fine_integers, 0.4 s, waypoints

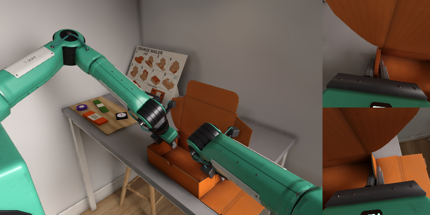R 619 -135 21, 49 0 -87, -1 -100 0, 3. L 628 91 25, 51 7 -85, -3 -99 -10, 14. Base. Camera 121 -395 525, 62 65 -44, 72 -69 -2
61880,-13484,2073,30400,-222,7915,300,62823,9140,2525,-29401,810,-8135,1421,0,0,0

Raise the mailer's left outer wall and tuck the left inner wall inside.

62384,-13332,2560,30467,-411,8077,2250,63153,9250,851,-29075,829,-8747,1131,0,-5,-4
